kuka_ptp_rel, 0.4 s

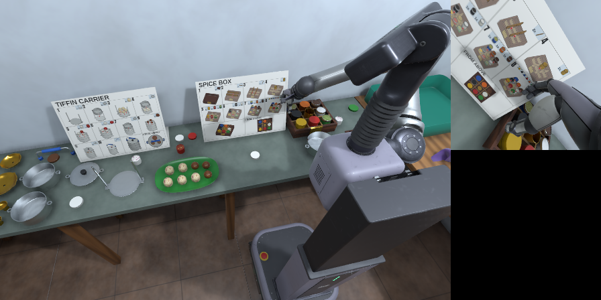R joints 123 26 51 113 -112 -55 93, 505 -19 177, -1 -1 -100, 100 2 -1, 59, tips 13 3 105, 20 74 106, 6 75 105, -8 33 55. Torso joints 755. Base. Camera -267 401 916, 62 -11 -78, -20 -98 -2

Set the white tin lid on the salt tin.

PTP_REL {A1 -0.93, A2 -8.51, A3 3.82, A4 -1.90, A5 3.87, A6 -7.52, A7 10.33}
GRIP(58.6)
SET_torso({t1 -1.4})
